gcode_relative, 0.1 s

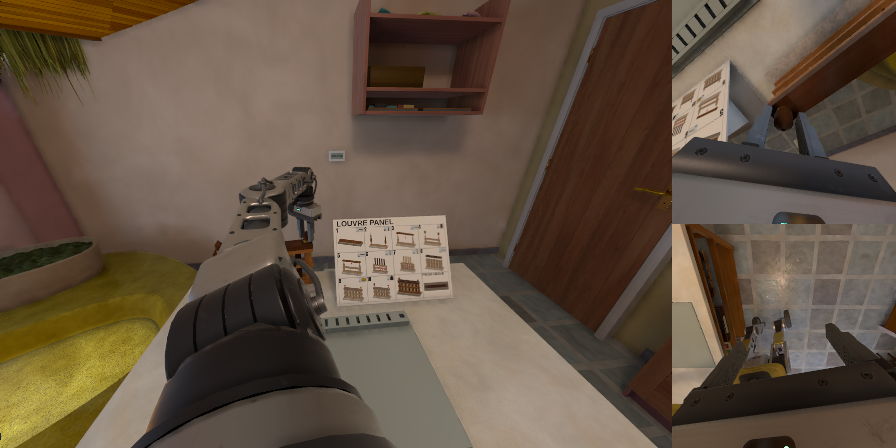R 321 -219 411, 0 0 -100, 0 -100 0, 110. L 196 780 217, 0 0 -100, -54 84 0, 34. Base. Head 71 25. Camera 70 87 587, 29 86 -42, 95 -32 0

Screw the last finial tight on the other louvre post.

T2 G91 G1 X0.0 Y0.0 Z0.0 A-0.1 B-0.1 C-0.2 S18.3
